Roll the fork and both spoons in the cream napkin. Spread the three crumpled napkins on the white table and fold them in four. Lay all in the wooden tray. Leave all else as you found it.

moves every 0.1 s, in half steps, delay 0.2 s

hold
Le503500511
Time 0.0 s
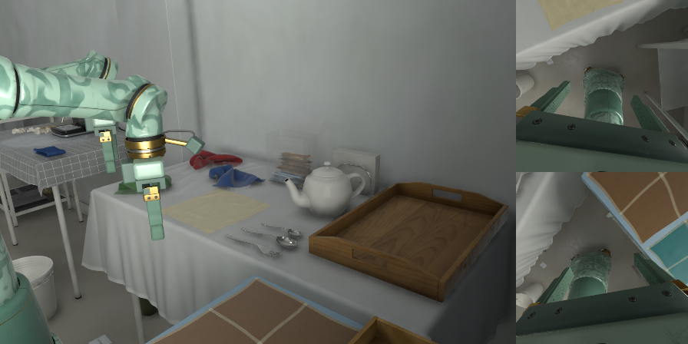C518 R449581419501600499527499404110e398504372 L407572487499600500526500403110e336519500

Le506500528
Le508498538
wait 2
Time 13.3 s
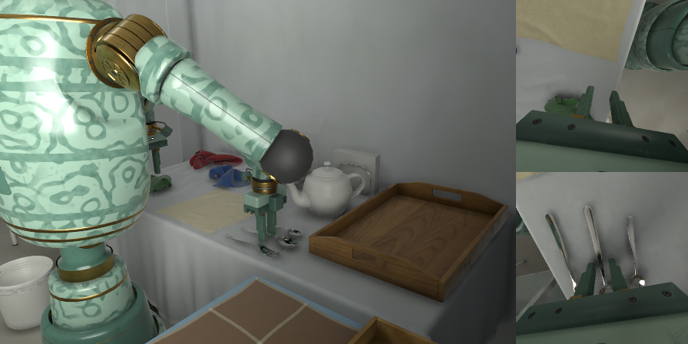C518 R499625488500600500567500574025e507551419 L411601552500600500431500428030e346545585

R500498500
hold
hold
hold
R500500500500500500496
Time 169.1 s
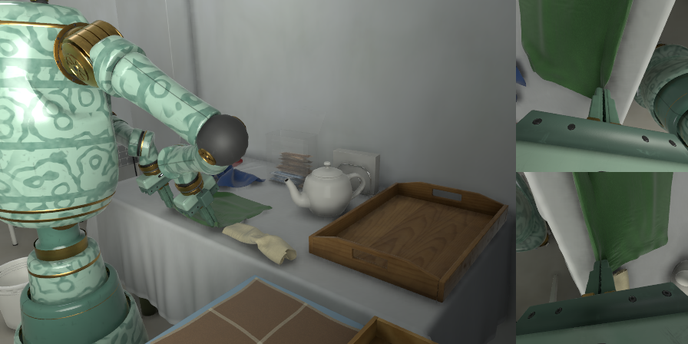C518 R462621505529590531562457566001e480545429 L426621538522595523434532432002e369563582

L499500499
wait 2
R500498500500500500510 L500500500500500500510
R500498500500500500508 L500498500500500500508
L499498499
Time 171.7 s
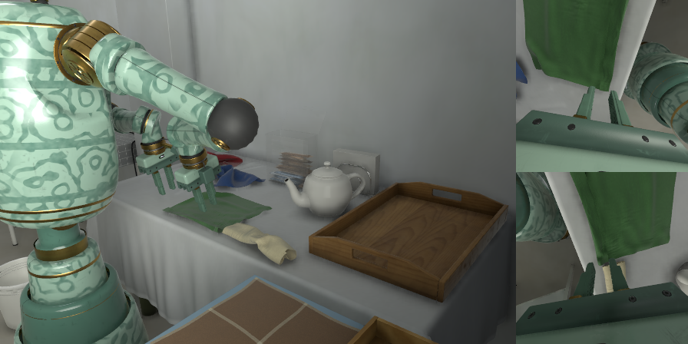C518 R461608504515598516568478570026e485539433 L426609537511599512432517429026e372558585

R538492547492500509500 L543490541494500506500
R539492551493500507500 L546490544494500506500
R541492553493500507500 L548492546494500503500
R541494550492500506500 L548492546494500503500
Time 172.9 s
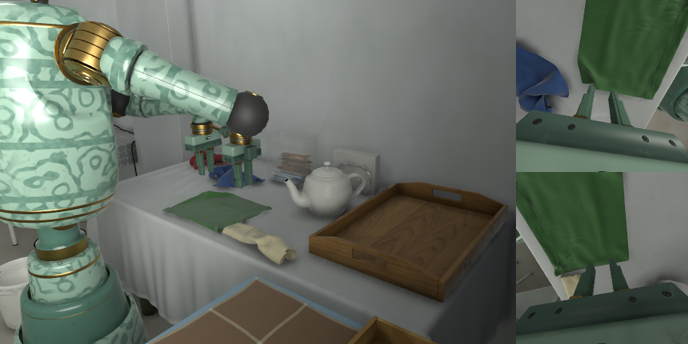C518 R484605532500600501569499572026e490540461 L452605563501600500431501428026e383548585

hold
hold
hold
R497500497 L499502499500498500500
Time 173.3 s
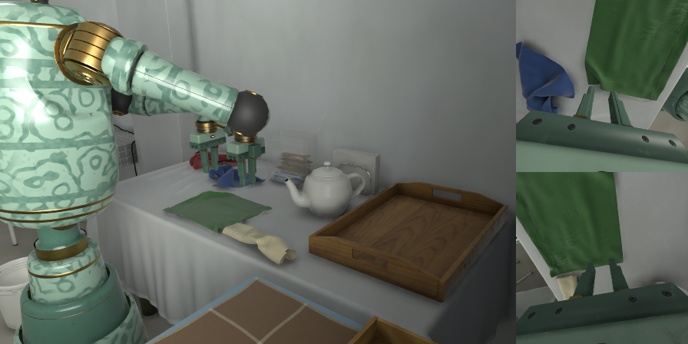C518 R486604535500600500569500572026e490540464 L455604565500600500431500428026e385546584

R497502494 L500506497500492500497
R494502492 L500510494500484500500
R491502489500500500497 L500512494501480499500
R488504486 L498516493501474499500
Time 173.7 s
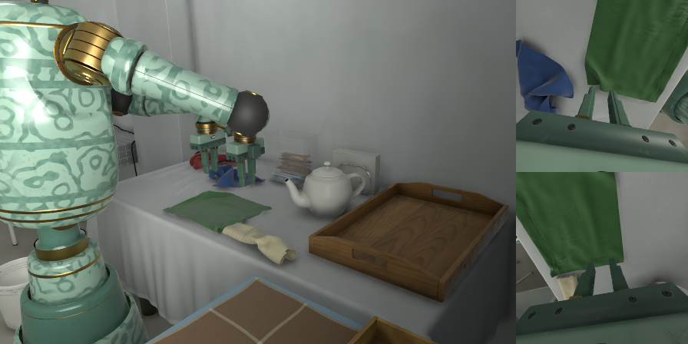C518 R486605534500600500569500572026e490540463 L455605565500600500434500425023e385547583

R485506483 L500518492500468500496
R483508481 L501522490501464501500
R483508478500500500497 L500524492503464500497
R481508476 L498526490501464499500
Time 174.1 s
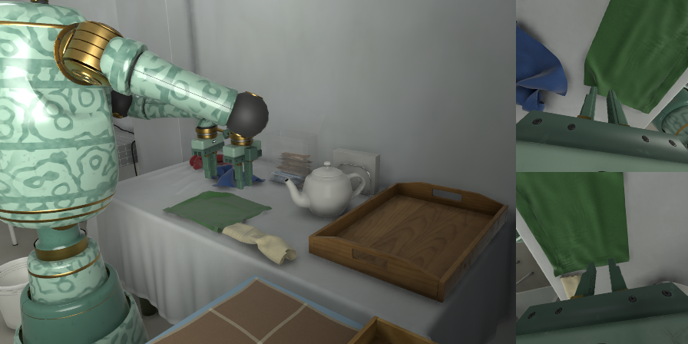C518 R483606531500600500569500572023e490540461 L455609563500600500451500413019e385548582

R480508475 L498526490501462499500
R480508475 L501526490501464499500
R480508475500500500497 L501526490501468499496
R478510474 L498524493500472500500
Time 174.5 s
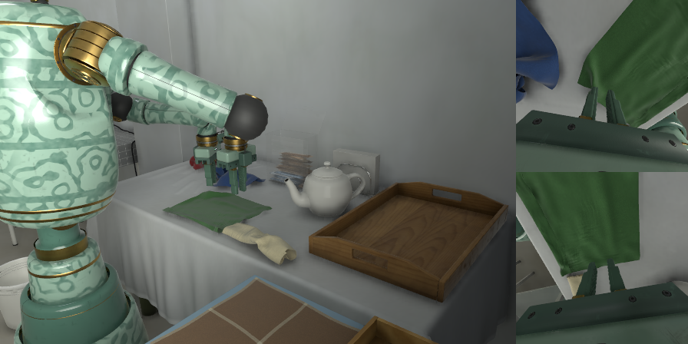C518 R479608526500600500569500572020e489541456 L455615561500600502477502403016e385550579

R478510474 L500522494500476500500
R478508474 L501520496501482499500
R480508475500500500497 L500518497501488499500
R481508476 L499514499
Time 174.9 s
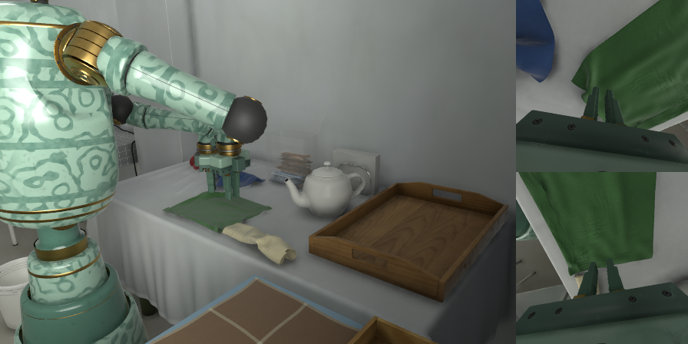C518 R475610521500600500569500572017e489541452 L455620560499600503497503400012e386552575

R480508478 L499514499500500500503
R484506479 L499514499
R487506482499500501497 L499512499499500499495
R487506485 L500510500
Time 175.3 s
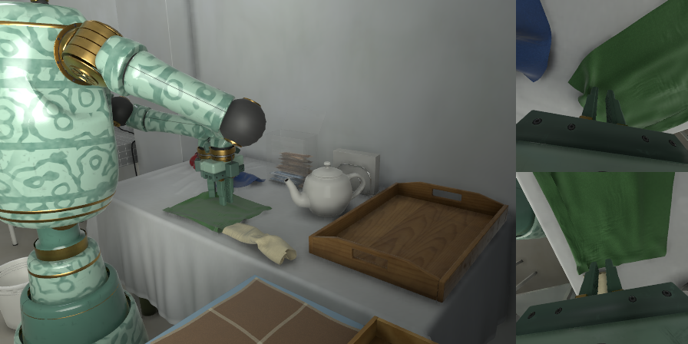C518 R471612516500600500569499572014e488542448 L455623560499600503500503400015e386553573

R490504487 L499510501
R493502490 L500508500
R494502494
L500502500
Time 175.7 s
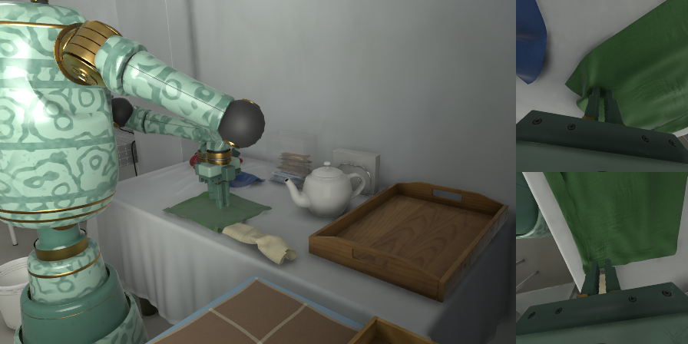C518 R469613513500600500569500572011e488542446 L455626560500600502500502400010e386554573

R500500500500500500503
R500498500
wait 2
R500500500500500500503
R500500500500500500503
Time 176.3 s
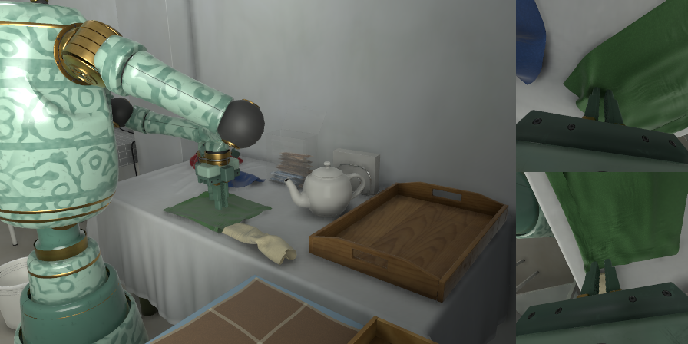C518 R468613512500600500569500572011e488542445 L455626560500600502500502400010e386554572

R500500500500500500496
hold
hold
L499502504500500500509
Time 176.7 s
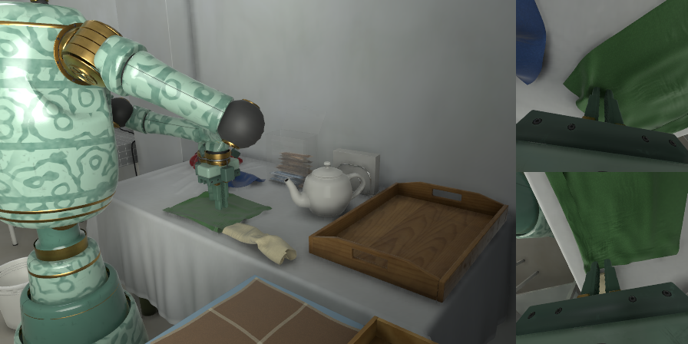C518 R468613512500600500569500572010e487542445 L455626560500600502500502400010e386554572

L499502510500500500518
L499502513
L499502513503500500509
L499502513
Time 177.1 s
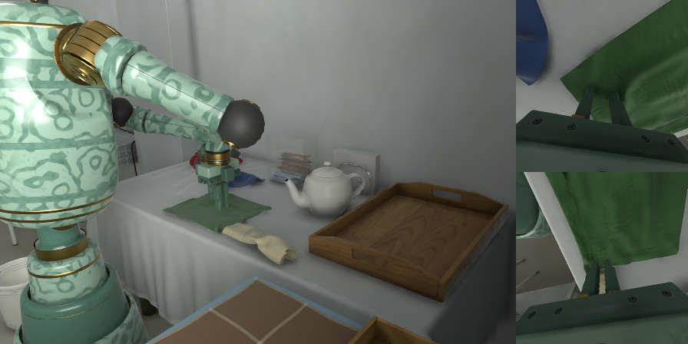C518 R468613512500600500569500572010e487542445 L455626561500600502500502400028e386554573

L499502513501500501510
L497502514
L499502513501500499509
L499502513
